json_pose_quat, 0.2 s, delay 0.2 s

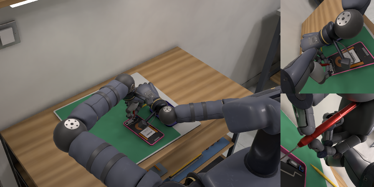R 718 37 835, 77 -5 -64, 62 31 72, 0, tips 35 65 102, 21 42 64, 5 40 64, -10 38 59, -22 38 55. L 591 113 843, -4 23 -97, -55 81 21, 0, tips 18 -36 107, 18 -57 108, 6 -45 63, -10 -43 56, -22 -42 51. Base. Camera -283 470 1796, 69 -31 -66, -39 -92 2
{"right": {"position": [0.718, 0.037, 0.835], "rotation": [0.357, 0.541, 0.725, 0.234], "gripper": 0.000, "thumb": [0.035, 0.065, 0.102], "index": [0.021, 0.042, 0.064], "middle": [0.005, 0.040, 0.064], "ring": [-0.010, 0.038, 0.059], "little": [-0.022, 0.038, 0.055]}, "left": {"position": [0.591, 0.113, 0.843], "rotation": [0.016, -0.289, 0.950, 0.116], "gripper": 0.000, "thumb": [0.018, -0.036, 0.107], "index": [0.018, -0.057, 0.108], "middle": [0.006, -0.045, 0.063], "ring": [-0.010, -0.043, 0.056], "little": [-0.022, -0.042, 0.051]}, "base": [0.000, 0.000, 0.000]}

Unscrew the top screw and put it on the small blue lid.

{"right": {"thumb": [0.034, 0.065, 0.102], "index": [0.021, 0.042, 0.065], "little": [-0.022, 0.037, 0.055]}, "left": {"position": [0.590, 0.113, 0.840], "rotation": [-0.002, -0.402, 0.908, 0.117], "thumb": [0.018, -0.044, 0.102], "index": [0.019, -0.051, 0.105], "ring": [-0.011, -0.042, 0.056]}}
